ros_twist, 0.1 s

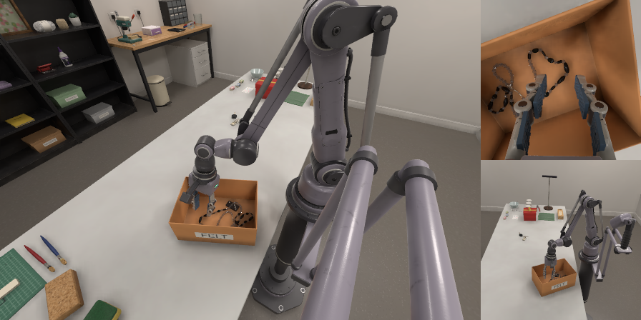R 306 173 92, 6 19 -98, 100 6 7, 40. Camera 39 408 640, 34 -63 -70, -88 -48 0

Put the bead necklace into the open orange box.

twist: {linear: {x: -0.037, y: -0.122, z: 0.198}, angular: {x: 0.02, y: -0.03, z: -0.31}}
gripper: {position: 0.040}
